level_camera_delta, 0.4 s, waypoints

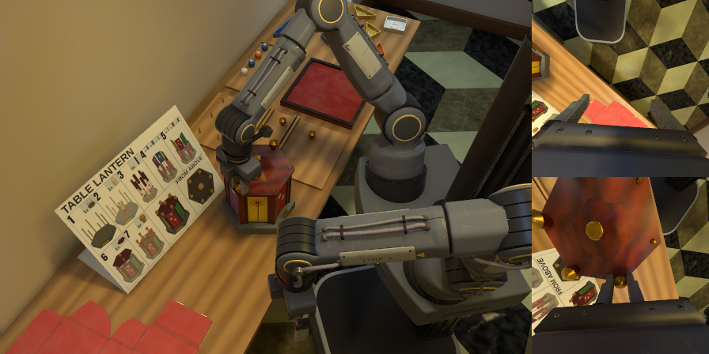R -66 984 736, 0 100 0, 71 0 -71, 23. L 50 863 368, 0 100 0, 20 0 -98, 110. Base. Camera 1987, 0 79 61, 100 0 0

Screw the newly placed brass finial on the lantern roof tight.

R500500500500607500477 L500500500 B500500500
